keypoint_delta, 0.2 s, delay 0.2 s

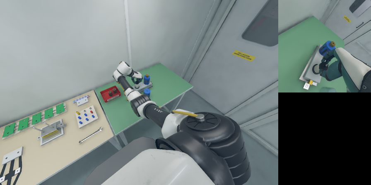R -22 582 610, -1 100 1, 87 0 49, 24, tips 16 29 124, 24 66 125, 5 69 125, -10 43 56, -22 42 51. Base. Head -34 50. Camera 701, 0 77 64, 100 0 0

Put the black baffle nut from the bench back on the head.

R501501499496500492506500503t500496500i500504500m500505500r500500500l500500500 B500500500
